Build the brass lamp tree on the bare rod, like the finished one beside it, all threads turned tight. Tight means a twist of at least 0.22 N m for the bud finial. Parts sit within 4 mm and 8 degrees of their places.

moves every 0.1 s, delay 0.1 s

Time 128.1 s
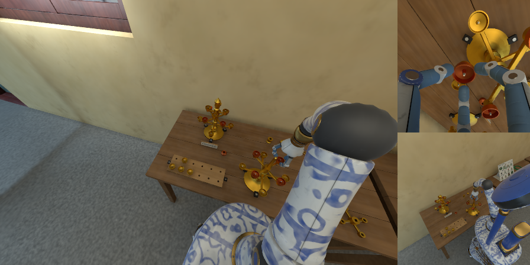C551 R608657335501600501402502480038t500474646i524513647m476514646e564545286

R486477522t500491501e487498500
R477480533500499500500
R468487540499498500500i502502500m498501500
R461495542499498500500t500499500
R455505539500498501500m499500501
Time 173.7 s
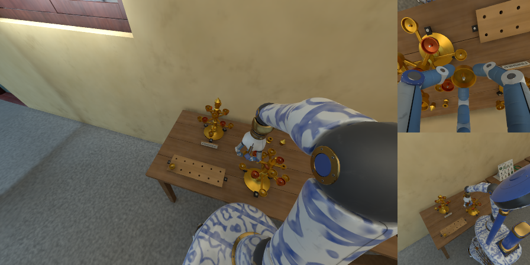C551 R562639332500600500454500589032t500477646i521512646m479512646e547533265

R529496498
R519504499
R511508499e498502506
R505509499
R501507500
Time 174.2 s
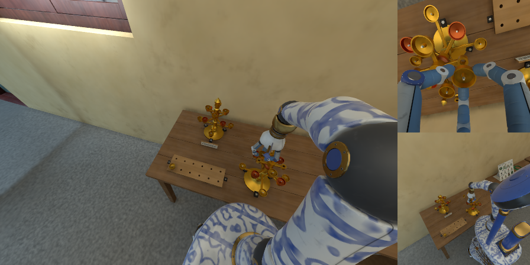C551 R576637330500600500455500590032t500477646i521512646m479512646e549533265

hold
hold
hold
R499505500
R499510499501500499500
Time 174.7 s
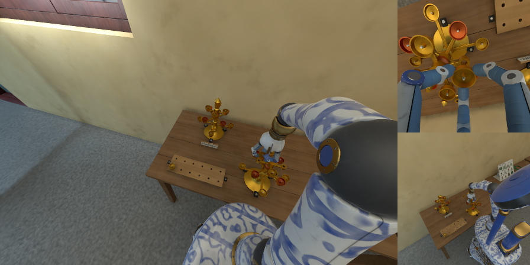C551 R576639330501600500455500590032t500477646i521512646m479512646e549534266

R499512500
R499512500
R500512500
R500511500
R500509500
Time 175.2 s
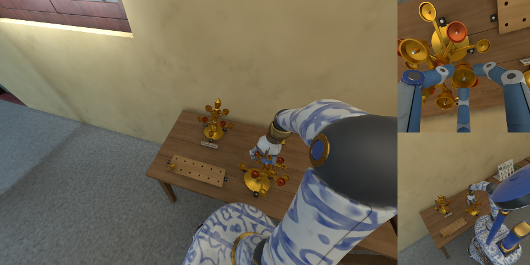C551 R576645330501600501455500590032t500477646i521512646m479512646e548535269

R500507500
hold
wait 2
Rt500504499i494497498m507497498
Rt500501500i499500500m501500500
Rt500499500i501500500m499500500
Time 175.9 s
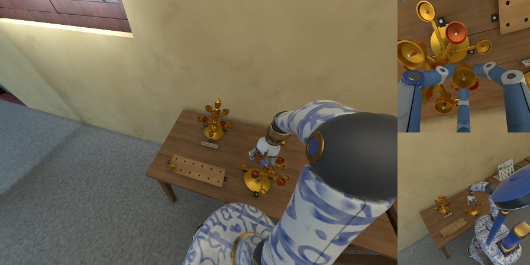C551 R576647330501600501455500590032t500476646i521512646m479512646e548535271

R500500500t500498500i501501500m499501500
R500495500t500498500i502501500m499501500
R499490500t500497500m498501500
R495489500i502501500
R488490501t500498500m498501500
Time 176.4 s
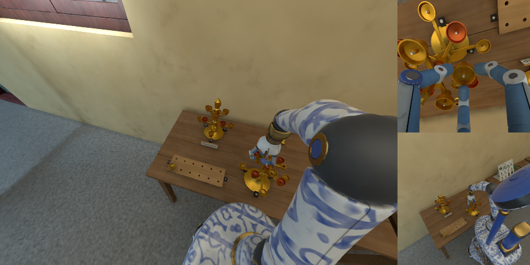C551 R575644330501600501456500590038t500473646i524513646m477513647e548535269

R475497504t500498500i501501500m498501500
R462505506500499500500i501501500
R450512507500497500500m499501500
R443517507500495501500
R440520507499494501500
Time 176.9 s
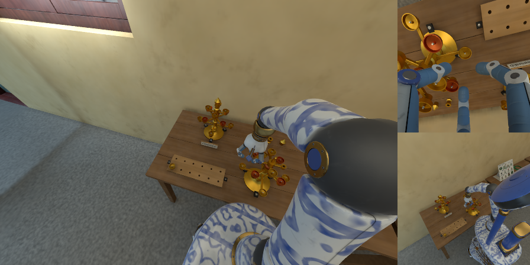C551 R559644333502600501454500589043t500470646i525514646m474515647e545534268

R440522508499494501500
R440523508500493501500e474510516
R440524508501492501500
R441524508501491501500
R441525508500491501500
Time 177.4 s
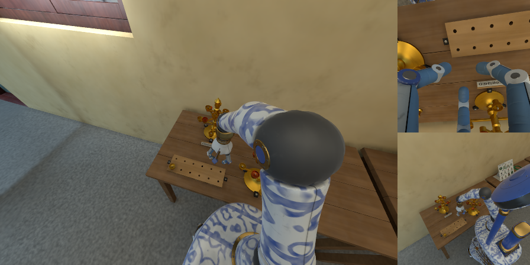C551 R527656338502600500443501582044t500470646i526515646m474515647e532540277

R441526508500492501500
R442527508500492501500
R442527508500492501500
R442528508500493501500
R443529508501494501500
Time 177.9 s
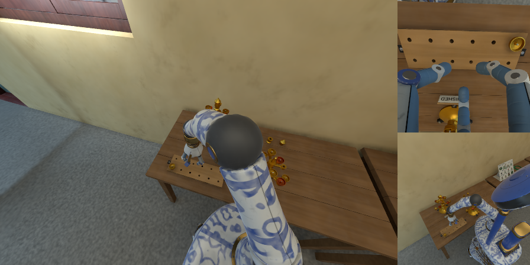C551 R495669342502600499431502572044t500470646i526515646m474515647e515552287

R445530508501495501500e468534510
R451530508501496501500e470535509
R460529507e477532508
R474527505501499502500e484526507
R487526503
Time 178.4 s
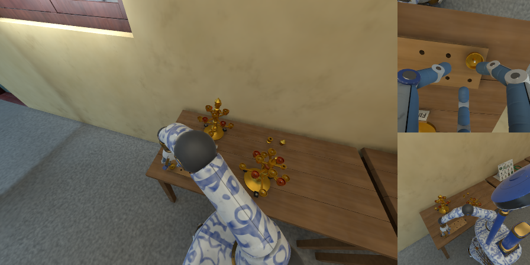C551 R467685347502600500425502566044t500470646i526515646m474515647e499571293

R495524502
R499522501
R501517501500500500500
R501511500
R500505500
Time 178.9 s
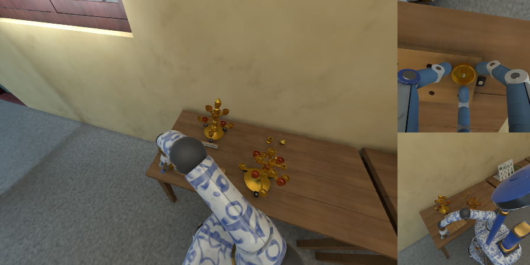C551 R463697347501600500425501566044t500470646i526515646m474515647e495580297

hold
hold
Rt500502500i498499500m503499500
Rt500508500i493496500m507496500
Rt500501500i499500500m502499500
Rt500504499i494497498m506496498
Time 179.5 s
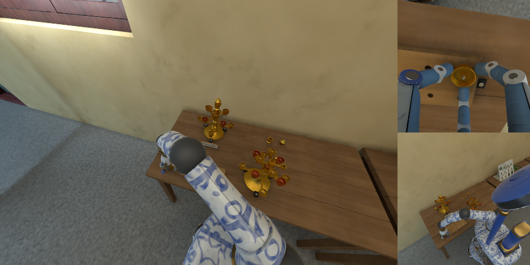C551 R463698347501600500425501566036t500475646i523513646m478513647e495580297

Rt500507497i490494495m510494495
Rt500509497i488493495m512493495
Ri490494496
R500497500m510495496
R500492500
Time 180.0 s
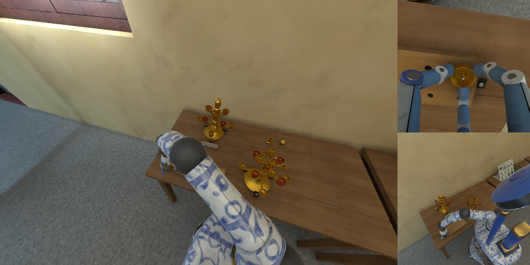C551 R463697347501600500425501566032t500475646i521512645m480512646e495580297

R501485500t500506498i492496497m507496497
R500480500
R500479500
R500482500t500507497i490495496m509495496
R500488500t500508497i489494496m511494496
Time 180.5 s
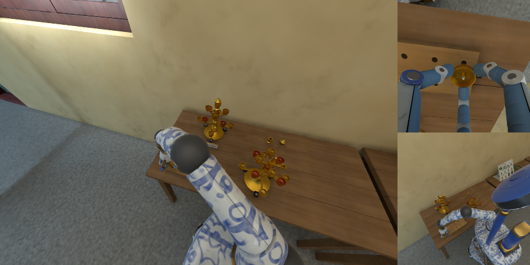C551 R463688347501600500425500566033t500475646i521512646m479512646e497575295

R500494500t500509497i488493495m512494495
R500498500
hold
hold
hold
B501496500
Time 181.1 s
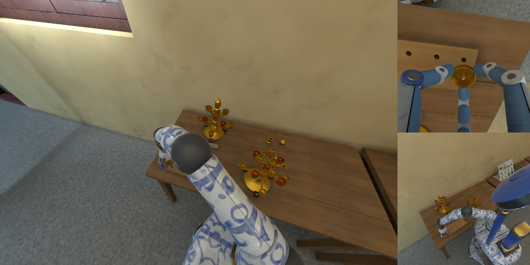C551 R463685347501600500425501566032t500476646i521512646m479512646e498573294

B506486500
B512473500
R503500500 B517461500
B520452500
B521448500
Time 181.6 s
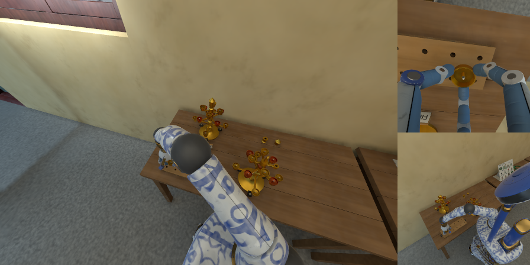C551 R463685347501600500425501566032t500476646i521512646m480512646e498573294

B521450500
B518457500
B514467501
B508481500
hold
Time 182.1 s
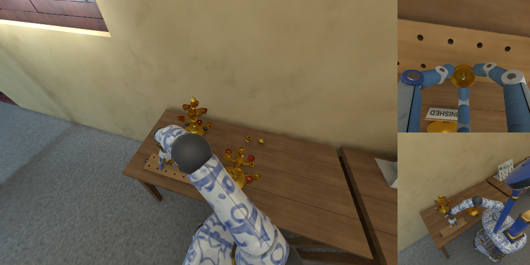C551 R463685347501600500425500566032t500476646i521512646m480512646e497573294

hold
hold
hold
hold
hold
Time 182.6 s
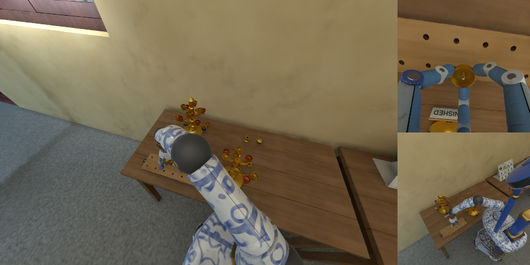C551 R463685347501600500425501566032t500476646i521512646m480512646e498573294

R504497499
R510493498
R519486495
R527479492
R535472488500499500500
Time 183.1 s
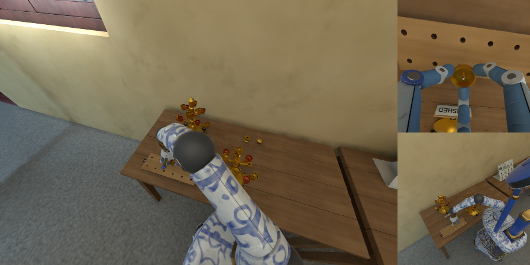C551 R468682346501600500425500566032t500476646i521512646m480512646e501568292

R542467485
R545465480499498499500
R546465477499498499500
R546466475499498499500
R545467473499498499500
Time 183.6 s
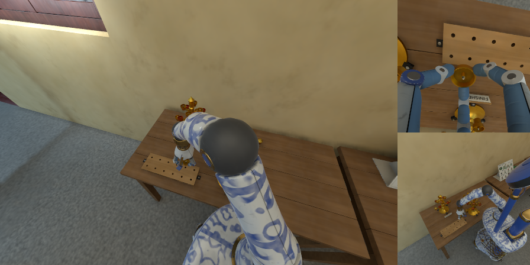C551 R489664337500600500423500564032t500476646i521512646m480512646e517548282

R545469471499498499500
R546470470499497499500t500509496i487494495
R546471470499497499500
R547472470499497499500
R549474473499498499500
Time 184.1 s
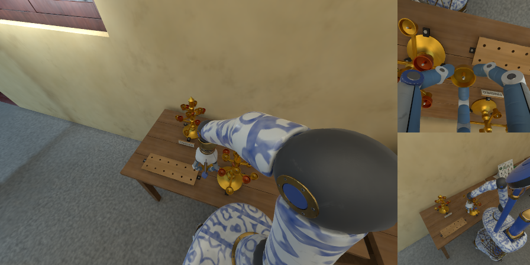C551 R514647321500600500420500560032t500476646i521512646m479512646e536533261

R552476477499498499500
R556479486499498499500
R557483497499498499500
R555489512499498499500
R551495524
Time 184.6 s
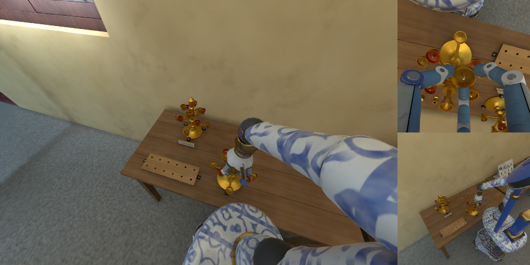C550 R542634311500600500418500557032t500476645i521513646m479512646e551530242

R541501529
R530506527500499499500
R520510521
R512513514
R505512507
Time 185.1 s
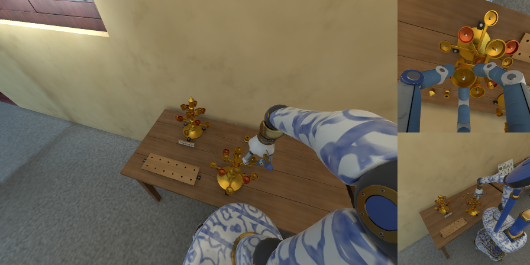C551 R562635323500600499417500555032t500476645i521513646m479512646e549531255

R502509503t500507498i490494496m510496496
R500505500t500506498i491495496m509497497
Rt500505498i492495496m508497497
R500501500
hold
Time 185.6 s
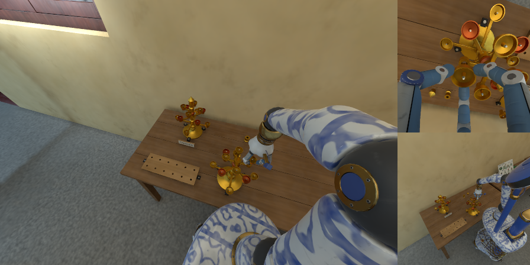C551 R563638325500600500417500555033t500476646i521512646m480512646e548532258

hold
R499505501500500499500
R499509501
R500511501e495501505
R500512500
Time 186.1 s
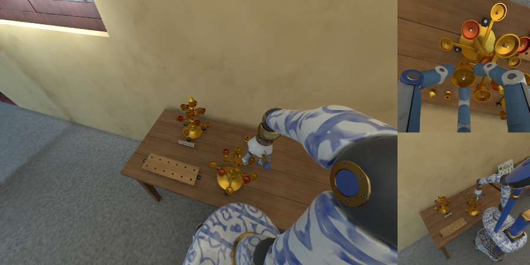C551 R563640325501600499417501555033t500476646i521512646m480512646e547532260

R500512500
R501511500
R500509500
R500507500
R500504500
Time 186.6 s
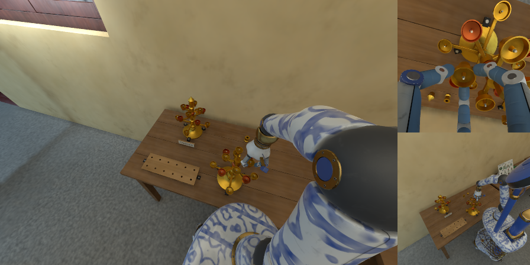C551 R563646325501600500417501555033t500476646i521512646m480512646e545533264

hold
Rt500506498i490496497m508495497
hold
Rt500504499i493497498m506497498
Rt500501499i498499499m502499499
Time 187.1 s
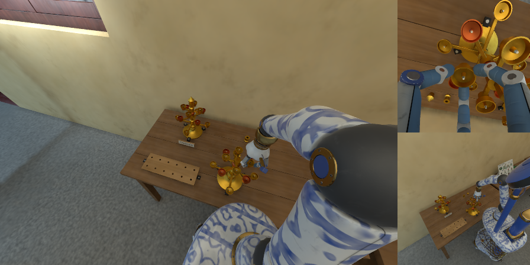C551 R563646325501600500417501555033t500476646i521513646m479512646e545533264

Rt500499500i501500500m500501500
Rt500499500i502500500m499501500
R500500500t500498500i502501500m499501500
R500495500t500498500i502501500m498501500
R500490501t500494500i505503500m495503500
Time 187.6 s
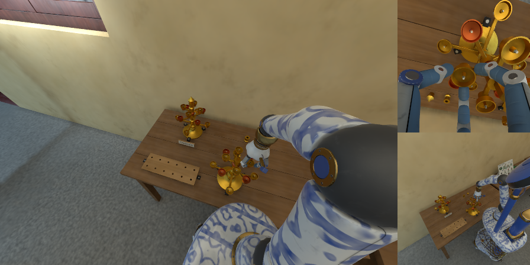C551 R563646325501600500417501555037t500474646i523513646m478513646e545533264

R503487505m494503500
R506487511t500496500
R511494524500501500500i502501500
R517502537501501501500t500499500m499501500
R522510548501502501500
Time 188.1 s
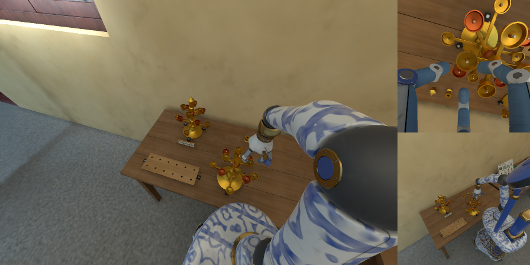C550 R566640331501600500417501556049t500468646i528516646m472516646e545534266

R525515553502503502500
R526519555502503502500e504529552
R526522555503504502500
R524525554504504502500
R524528553504504503500
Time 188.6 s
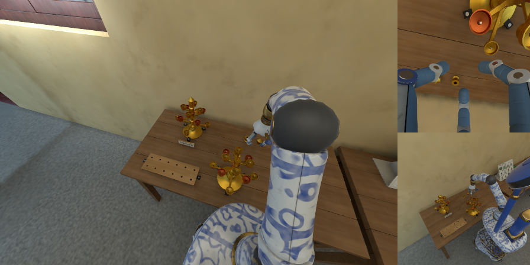C551 R579648358498600501420498560050t500467646i529516646m471517647e548548293

R523532551503505503500
R521536549503505503500
R519541546504504502500
R516544540504503502500
R510544530
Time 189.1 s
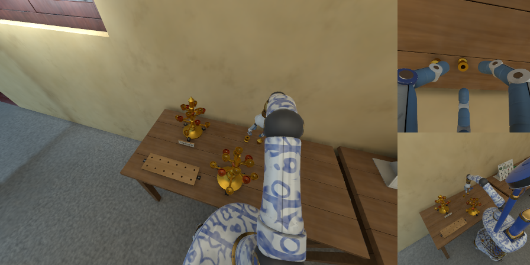C551 R591666385493600505425491566050t500467646i529516646m471517647e560574314

R505541521502501501500
R501533512502501500500
R500527507
R500518503e497511503
R500512501
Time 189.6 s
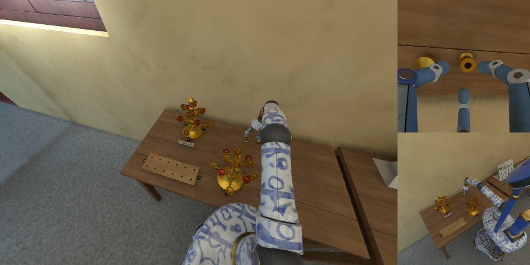C551 R594685395492599507426489567050t500467646i529516646m471517647e567596321

hold
R500502500
hold
hold
R499506500
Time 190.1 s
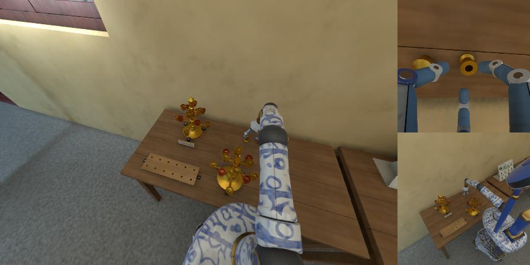C551 R593687396492599508427489567050t500467646i529516646m471517647e566597322

R499511501
R498518501
R498522502
R498522502
R499518501
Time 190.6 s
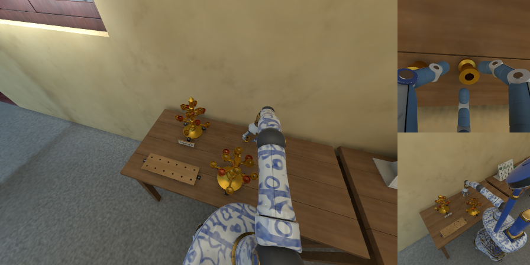C551 R593695396492599508426489567050t500467646i529516646m471517647e566602323

R499512501
R499508501
hold
hold
hold
